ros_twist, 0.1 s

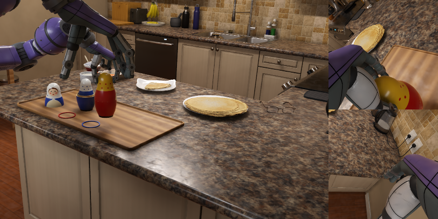R 376 -311 355, 0 0 -100, 100 0 0, 96, tips 15 -12 123, 21 106 124, 4 106 125, -13 107 122. L 516 246 188, 0 0 -100, -100 -1 0, 45, tips 16 -14 124, 24 -74 125, 5 -74 125, -10 -43 56. Base. Camera 247 -991 523, 35 88 -33, 93 -36 4

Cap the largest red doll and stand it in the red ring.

right_twist: {linear: {x: 0.000, y: 0.000, z: 0.000}, angular: {x: 0.00, y: 0.00, z: 0.00}}
right_gripper: {position: 0.096}
right_thumb: {thumb_x: 0.000, thumb_y: 0.000, thumb_z: 0.000}
right_index: {index_x: 0.000, index_y: 0.000, index_z: 0.000}
right_middle: {middle_x: 0.000, middle_y: 0.000, middle_z: 0.000}
right_ring: {ring_x: 0.000, ring_y: 0.000, ring_z: 0.000}
left_twist: {linear: {x: -0.152, y: 0.181, z: 0.034}, angular: {x: 0.00, y: 0.04, z: 0.18}}
left_gripper: {position: 0.030}
left_thumb: {thumb_x: 0.000, thumb_y: 0.000, thumb_z: 0.000}
left_index: {index_x: 0.000, index_y: 0.000, index_z: 0.000}
left_middle: {middle_x: 0.000, middle_y: 0.000, middle_z: 0.000}
left_ring: {ring_x: 0.000, ring_y: 0.000, ring_z: 0.000}
cmd_vel: {linear: {x: 0.000, y: 0.000}, angular: {z: 0.00}}
